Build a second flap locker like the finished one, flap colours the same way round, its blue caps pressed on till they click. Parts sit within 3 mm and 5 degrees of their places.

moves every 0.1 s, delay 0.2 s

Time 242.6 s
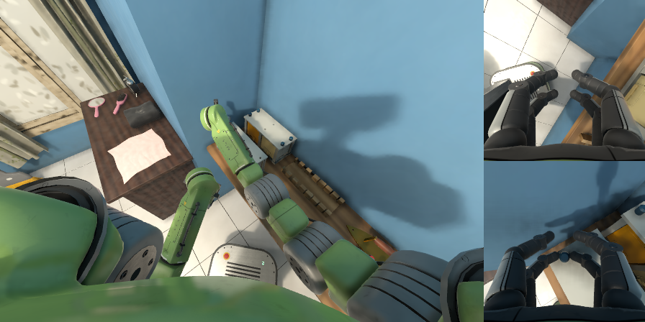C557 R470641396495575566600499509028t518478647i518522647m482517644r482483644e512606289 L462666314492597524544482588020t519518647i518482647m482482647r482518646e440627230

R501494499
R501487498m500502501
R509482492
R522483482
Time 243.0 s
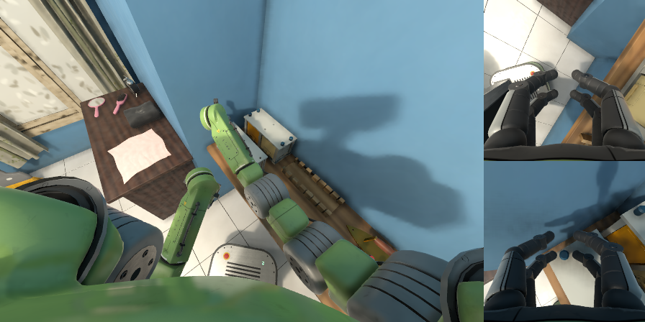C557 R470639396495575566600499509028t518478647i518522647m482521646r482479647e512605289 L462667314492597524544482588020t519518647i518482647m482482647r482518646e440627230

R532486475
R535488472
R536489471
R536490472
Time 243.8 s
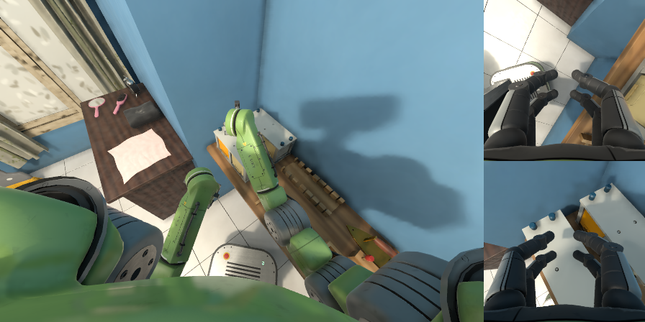C557 R494629376494575566600499509028t518478647i518522647m482522646r482478647e527617272 L462666314492597524544482588020t519518647i518482647m482482647r482518646e440627230

R502499498
hold
hold
B496499500
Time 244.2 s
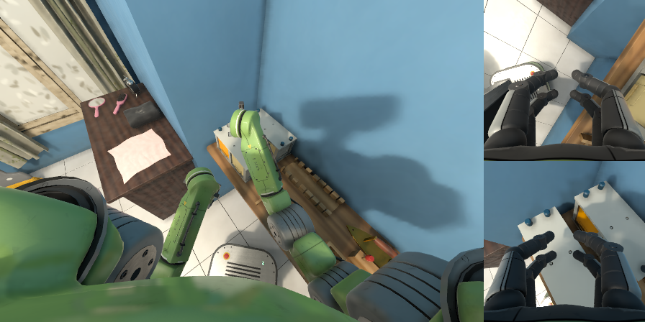C557 R495629375495575566600499509028t518478647i518522647m482522646r482478647e528617271 L462667314492597524544482588020t519518647i518482647m482482647r482518646e440627230

B484496500
B469491500
B457488500
R502494491 B454487500
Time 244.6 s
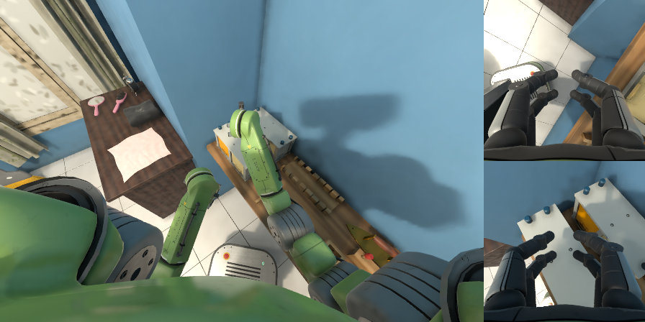C558 R495630373495575565600499509028t518478647i518522647m482522646r482478647e528617267 L462667312492597523544482588020t519518647i518482647m482482647r482518646e440627226

B458489500
B470492500
B486496499
hold
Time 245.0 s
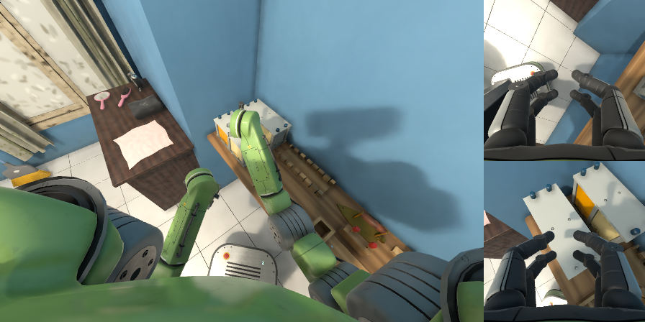C557 R495627376495574567600499509028t518478647i518522647m482522646r482478647e527617277 L461666316492596525544481588020t519518647i518482647m482482647r482518646e439627235

hold
hold
hold
hold
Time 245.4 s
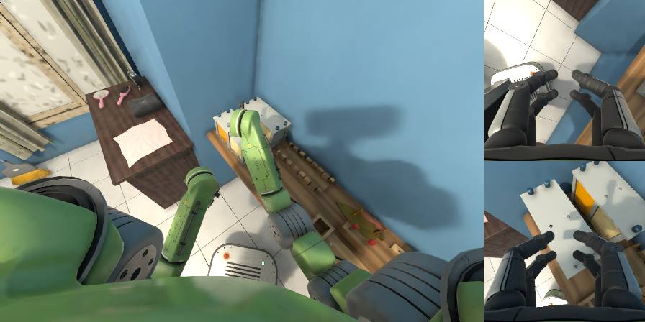C557 R496630375495575566600499509028t518478647i518522647m482522646r482478647e528617270 L462667314492597524544482588020t519518647i518482647m482482647r482518646e440627229

hold
hold
hold
hold
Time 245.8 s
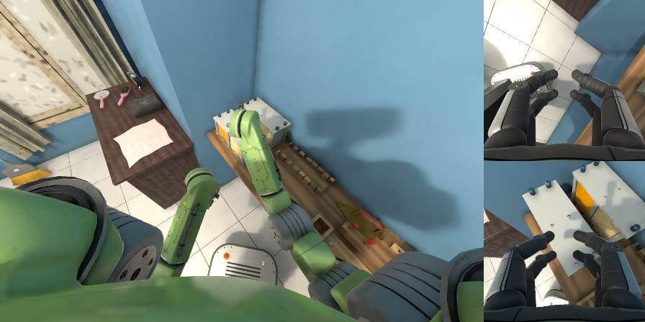C557 R495628375495575566600499509028t518478647i518522647m482522646r482478647e528617273 L462666315492597525544481588020t519518647i518482647m482482647r482518646e440627231

R501491500t500499500i500501500m500501500r500498500
R503480498
R517473499499502500500r500499500
R533472502498505499500
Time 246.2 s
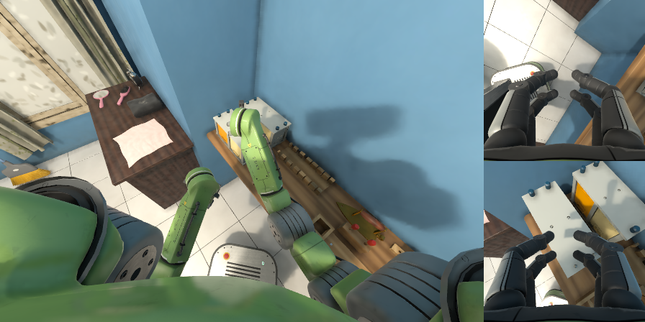C557 R496625375495575566600499509030t518477647i518523647m482523647r482477647e528615272 L462667314492597524544482588020t519518647i518482647m482482647r482518646e440627230

R543475504498506499500
R548478504498507499500
R549479502497508499500
R549477501497508499500
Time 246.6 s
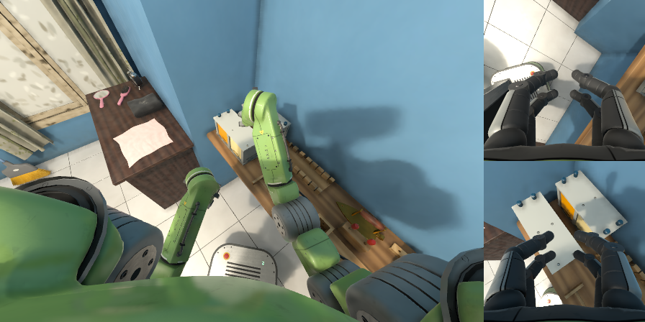C557 R510615377500576564600498502030t518477647i518523647m482523647r482477647e531611275 L462667315492597524544482588020t519518647i518482647m482482647r482518646e440627230

R547475499497508498500
R546474496497508498500
R546474493497509499500
R547476491497509499500
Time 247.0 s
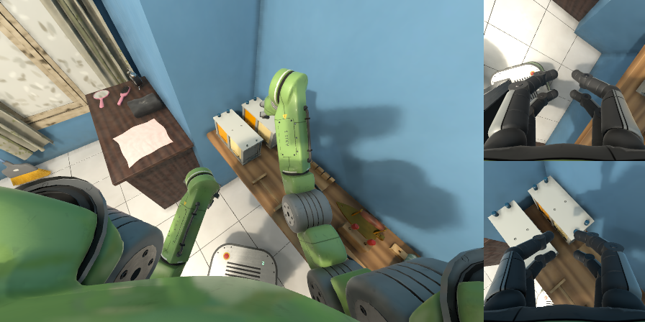C557 R534604376509579560599496489030t518477647i518523647m482523647r482477647e538603279 L462666314492597524544482588020t519518647i518482647m482482647r482518646e440627230

R547478488497509498500
R548482484497510498500
R547489481497510499500
R547494478498510499500e515499493
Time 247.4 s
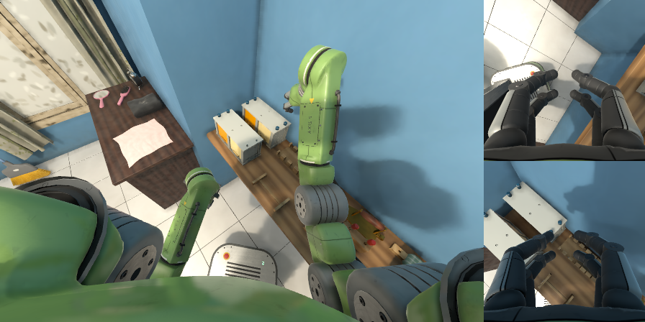C557 R554595371519582555597494476030t518477647i518523647m482523647r482477647e544596280 L462666314492597524544482588020t519518647i518482647m482482647r482518646e440627230

R546499475499511498500e513508491 Le500501501
R544503472500511497500
R542506469500511496500
R539507466500511496500
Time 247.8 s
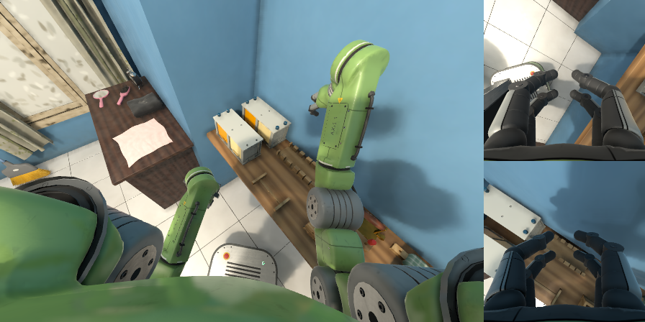C557 R574594360528582550592492461030t518477647i518523647m482523647r482477647e550597275 L461666314492597524544482588020t519518647i518482647m482482647r482518646e439627230

R537507463500510497500
R536506461500510498500
R534505459499510498500
R532503458498510499500
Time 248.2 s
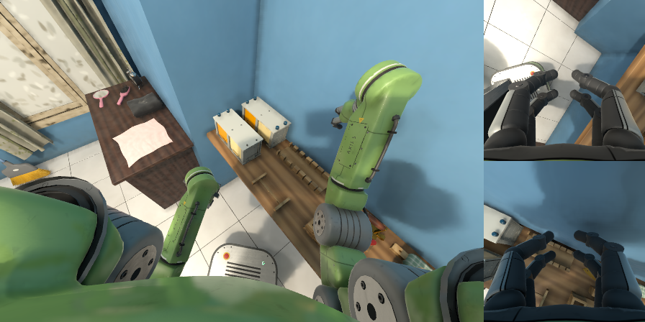C557 R591597345539580546585489448030t518477647i518523647m482523647r482477647e553602265 L461666314492597524544482588020t519518647i518482647m482482647r482518646e440627230

R531503458498511500500
R531503457498511501500
R531504457498510501500
R532505458498510500500
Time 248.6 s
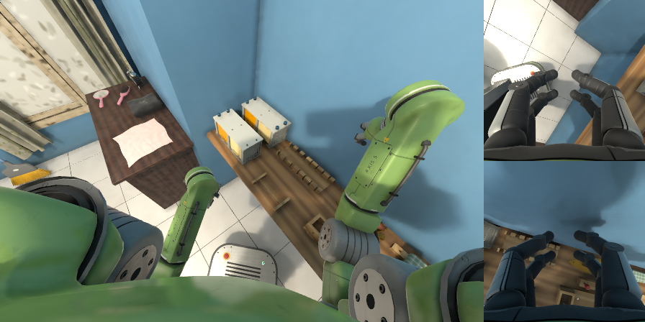C557 R605598326545581538576488436030t518477647i518523647m482523647r482477647e556605257 L461666315492597524544482588020t519518647i518482647m482482647r482518646e440627231

R533505458498511500500
R532504459498511500500
R532503459498511500500
R532502458498512500500
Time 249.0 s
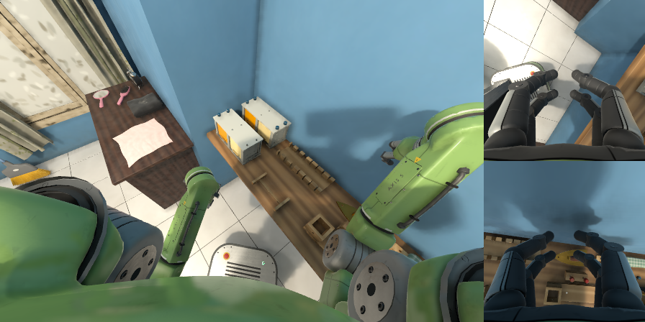C557 R619600308549582529566487426030t518477647i518523647m482523647r482477647e558608251 L461666315492597524544482588020t519518647i518482647m482482647r482518646e439627231

R532501457498513500500
R531499457499513500500
R530498457499514500500
R529499456500514501500
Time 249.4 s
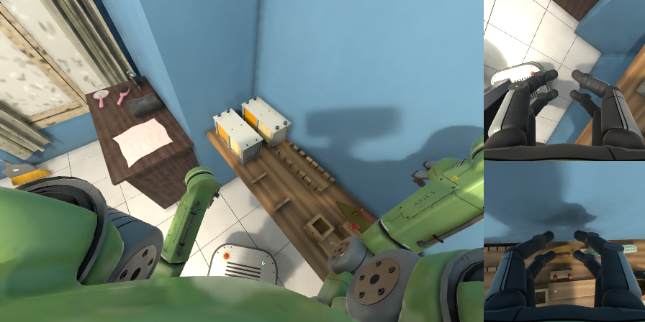C557 R633601289553583518551486415030t518477647i518523647m482523647r482477647e561608247 L461666315492597524544482588020t519518647i518482647m482482647r482518646e439627231

R529501456501513503500
R528504456501513504500
R527509456501511506500
R525514456501509509500
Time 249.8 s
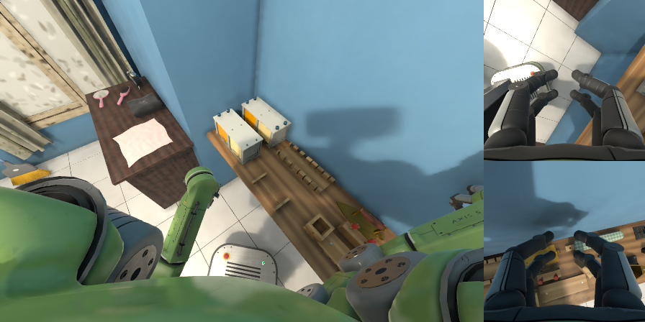C557 R645602270551585509534489406030t518477647i518523647m482523647r482477647e567606244 L461666315492597524544482588020t519518647i518482647m482482647r482518646e439627231

R521520456500507511500
R516525457499505513500
R512530460499504513500
R509534462499503511500
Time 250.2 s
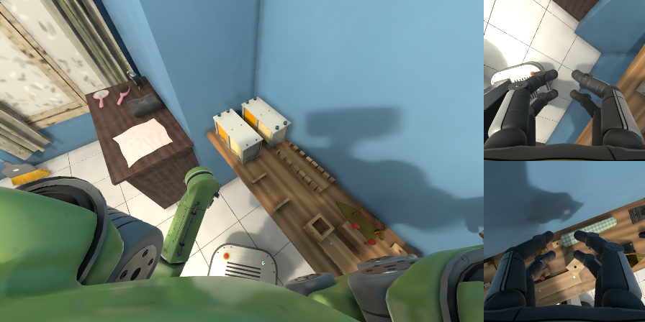C557 R654611250537593505525495403030t518477647i518523647m482523647r482477647e573603239 L461666315492597524544482588020t519518647i518482647m482482647r482518646e439627231

R506537464499502509500
R504539465499502508500
R503540467499503506500e500512491
R502540468499504504500e497513491 Le500499500
